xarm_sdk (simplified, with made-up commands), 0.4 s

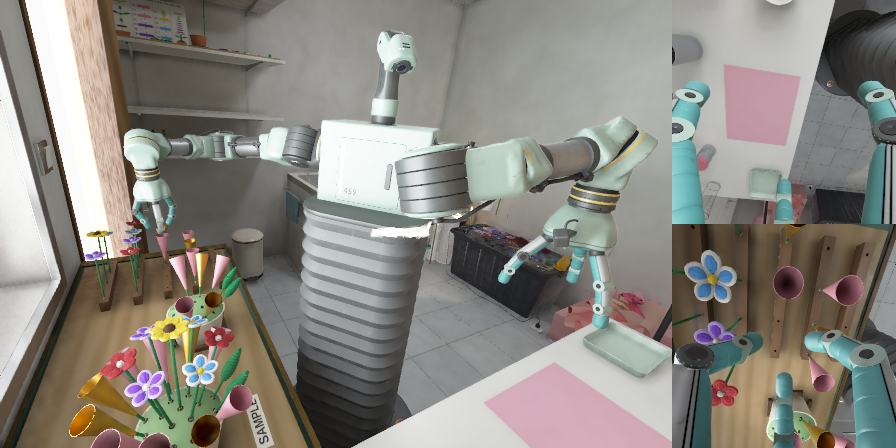R 218 -604 210, -12 -4 -99, -46 89 2, 46, tips 0 -31 146, 27 15 147, -27 16 146. L 254 400 325, 0 0 -100, 0 -100 0, 142, tips 0 82 147, 71 -41 147, -71 -41 147. Base. Camera 837 201 591, -87 -33 -36, -38 92 8
right.set_servo_cartesian([218.3, -604.1, 210.2, 178.8, -6.9, -152.3])
right.set_gripper_position(278)
right.move_thumb(0.0, -31.3, 146.5)
right.move_index(27.3, 15.5, 146.8)
right.move_middle(-26.7, 15.8, 146.4)
left.set_servo_cartesian([253.8, 399.8, 325.5, 180.0, 0.1, 0.0])
left.set_gripper_position(850)
left.move_thumb(0.0, 82.0, 146.6)
left.move_index(71.1, -41.0, 146.5)
left.move_middle(-71.1, -41.0, 146.5)
base.move(0.0, 0.0, 0.0)

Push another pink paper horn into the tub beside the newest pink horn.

right.set_servo_cartesian([178.3, -654.4, 177.4, 179.9, -0.2, -159.4])
right.move_thumb(0.0, -31.1, 146.3)
right.move_index(26.9, 15.6, 146.5)
right.move_middle(-26.7, 15.9, 146.2)
base.move(0.1, 0.0, 0.0)
